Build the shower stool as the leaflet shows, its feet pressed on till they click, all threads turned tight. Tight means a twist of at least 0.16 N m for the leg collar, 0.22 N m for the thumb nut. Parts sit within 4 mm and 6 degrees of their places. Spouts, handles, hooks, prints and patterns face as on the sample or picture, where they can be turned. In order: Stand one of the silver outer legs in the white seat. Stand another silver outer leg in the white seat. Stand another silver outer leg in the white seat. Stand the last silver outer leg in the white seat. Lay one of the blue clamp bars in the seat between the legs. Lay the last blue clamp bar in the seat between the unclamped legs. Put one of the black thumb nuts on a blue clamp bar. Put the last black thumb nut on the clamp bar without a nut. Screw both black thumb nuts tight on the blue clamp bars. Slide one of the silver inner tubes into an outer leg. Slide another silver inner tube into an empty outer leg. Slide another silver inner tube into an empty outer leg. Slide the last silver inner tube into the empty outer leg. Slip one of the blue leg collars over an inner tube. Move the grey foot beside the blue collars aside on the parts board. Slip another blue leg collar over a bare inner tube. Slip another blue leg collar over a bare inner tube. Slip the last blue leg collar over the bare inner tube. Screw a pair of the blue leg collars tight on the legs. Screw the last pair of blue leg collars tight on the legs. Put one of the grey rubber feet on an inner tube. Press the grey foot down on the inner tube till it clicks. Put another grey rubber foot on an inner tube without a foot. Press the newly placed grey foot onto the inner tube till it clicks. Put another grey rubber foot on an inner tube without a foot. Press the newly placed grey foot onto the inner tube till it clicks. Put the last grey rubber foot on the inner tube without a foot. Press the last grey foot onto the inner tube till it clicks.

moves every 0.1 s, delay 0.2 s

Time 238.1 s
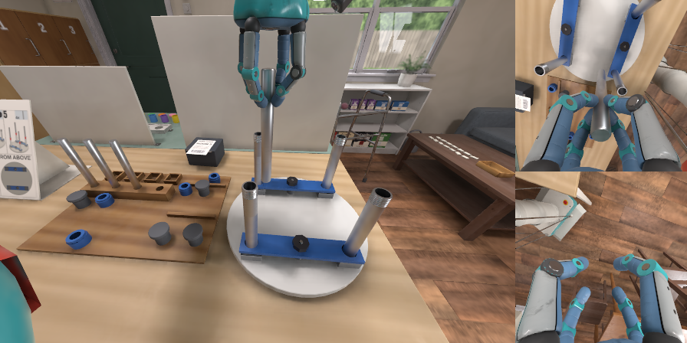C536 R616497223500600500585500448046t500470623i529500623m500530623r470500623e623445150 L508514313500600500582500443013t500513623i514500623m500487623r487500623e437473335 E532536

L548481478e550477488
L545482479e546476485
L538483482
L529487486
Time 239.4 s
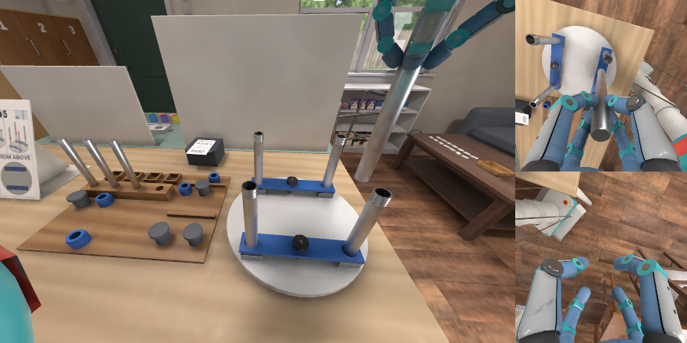C536 R616497223500600500585500448046t500470623i529500623m500530623r470500623e623445150 L540503300500600500581500442013t500513623i514500623m500487623r487500623e473459326 E532536

L517499492501500501500
L518500492
L513504494500500501500
L506506497
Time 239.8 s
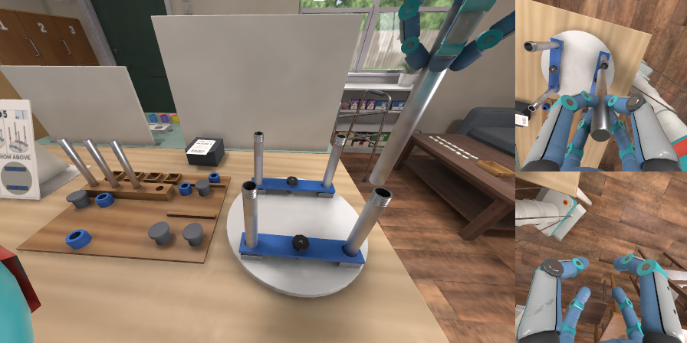C536 R616497223500600500585500448046t500470623i529500623m500530623r470500623e623445150 L545503298499600501581501442013t500513623i514500623m500487623r487500623e478459323 E532536

L501505499
hold
hold
hold
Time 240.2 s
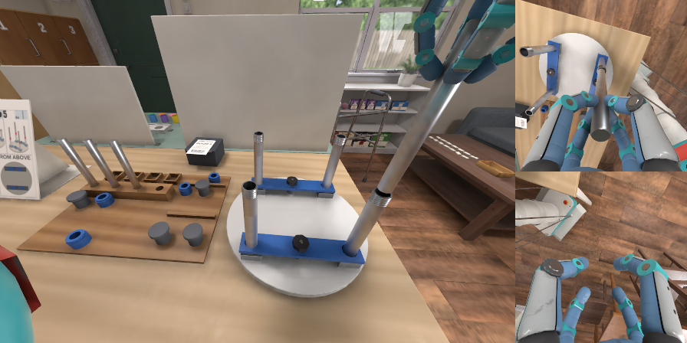C536 R616497223500600500585500448046t500470623i529500623m500530623r470500623e623445150 L548505297498600500581501442013t500513623i514500623m500487623r487500623e482460321 E532536

hold
hold
L499498499
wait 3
L499500500t500485491i483500491m501523485
L500502500
L500504499
L500504499
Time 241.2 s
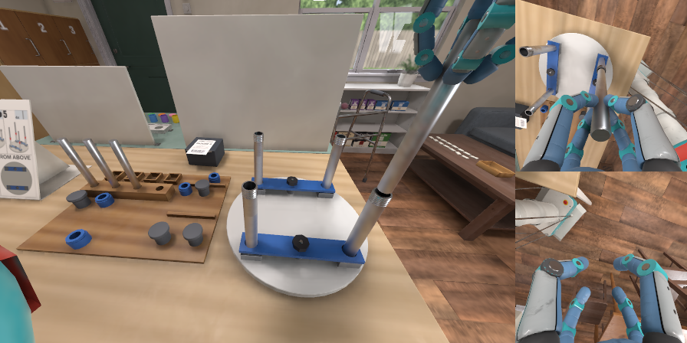C536 R616497223500600500585500448046t500470623i529500623m500530623r470500623e623445150 L548505296498600500581501442013t500513623i514500623m500487623r487500623e481460321 E532536

L499504499
L499504499
L499504499
L500504499
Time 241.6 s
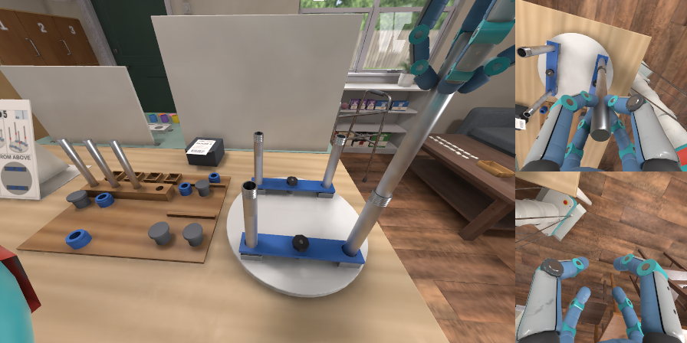C536 R616497223500600500585500448046t500470623i529500623m500530623r470500623e623445150 L548507297498600500581501442013t500513623i514500623m500487623r487500623e481461322 E532536

L500504499m501524485
L500504499
L499505499
L499505500
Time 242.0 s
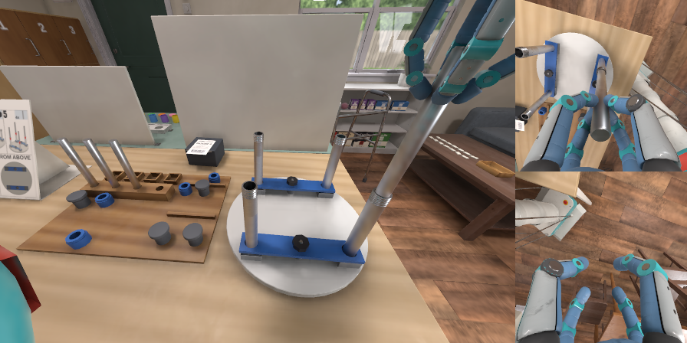C536 R616497223500600500585500448046t500470623i529500623m500530623r470500623e623445150 L548510296498600500581501442013t500513623i514500623m500487623r487500623e481462322 E532536

L499504500
L500504500
L500504499m501524485
L500504499m501524485
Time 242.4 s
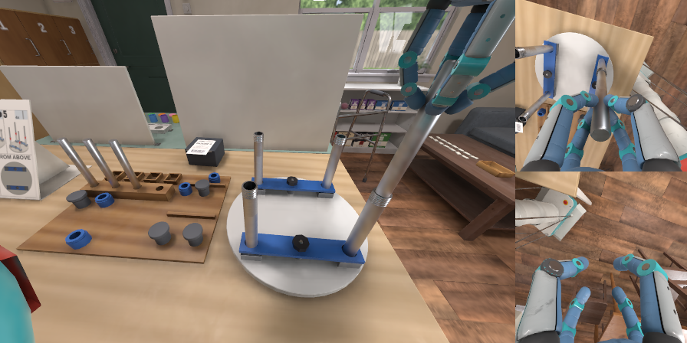C536 R616497223500600500585500448046t500470623i529500623m500530623r470500623e623445150 L548512297499600500581501442013t500513623i514500623m500487623r487500623e481464322 E532536

L499504499i484500491m501524485
L499504499m501524485r518500490
L500504499m501524485
L500505499m501524485
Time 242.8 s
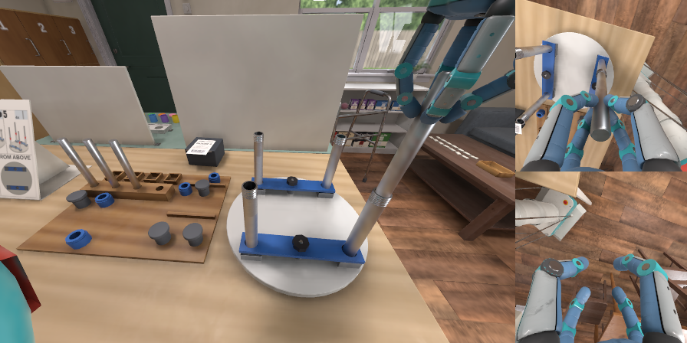C536 R616497223500600500585500448046t500470623i529500623m500530623r470500623e623445150 L548515296498600500581501442013t500513623i514500623m500487623r487500623e481465322 E532536

L499505500m501524484
L499504500m501524484
L499504500m502524484
L500504499m502524484
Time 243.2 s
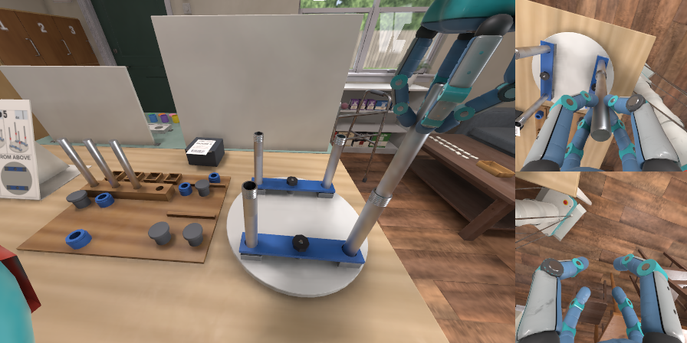C536 R616497223500600500585500448046t500470623i529500623m500530623r470500623e623445150 L548517296498600500581501442013t500513623i514500623m500487623r487500623e481466322 E532536

L500504499m502524484
L500504499m502524485
L499504499m502524485
L499504500m502524484
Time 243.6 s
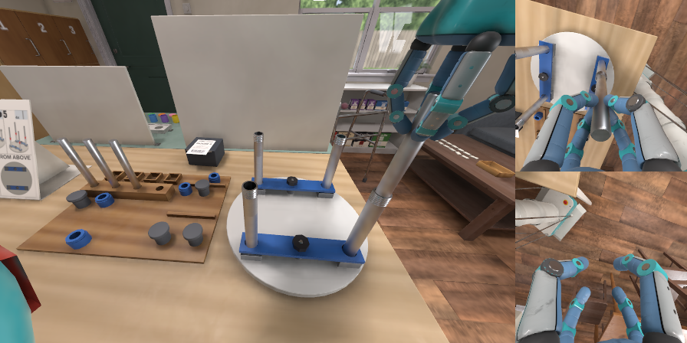C536 R616497223500600500585500448046t500470623i529500623m500530623r470500623e623445150 L548520297498600500581501442013t500513623i514500623m500487623r487500623e481468322 E532536

L500503500m502524484
L499498499t500484491i483500491m502525484r519500489
L499498499t500483490i481500490m502526482r521500488
Lm502526482
